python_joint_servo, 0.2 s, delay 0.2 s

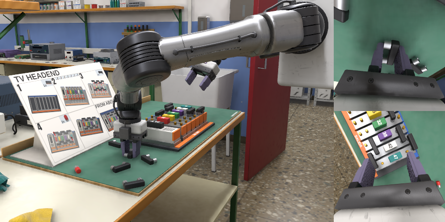R joints 64 57 -77 128 67 -50 -5, 453 -135 189, 33 59 -74, 94 -30 18, 67. L joints 79 47 -109 98 78 -64 -26, 501 271 24, 0 0 -100, -99 -17 0, 25. Torso joints 410. Base. Camera -74 1098 417, 46 -85 -25, -88 -47 -1
right.servo_j([1.126, 0.989, -1.341, 2.229, 1.164, -0.867, -0.083])
right.gripper.move(0.067)
left.servo_j([1.377, 0.825, -1.908, 1.705, 1.359, -1.120, -0.447])
left.gripper.move(0.025)
torso.move(0.410)
base.move(0.000, 0.000, 0.000)

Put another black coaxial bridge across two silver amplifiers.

right.servo_j([1.121, 0.979, -1.338, 2.231, 1.143, -0.870, -0.057])
right.gripper.move(0.075)
left.servo_j([1.383, 0.826, -1.905, 1.712, 1.363, -1.128, -0.445])
left.gripper.move(0.015)
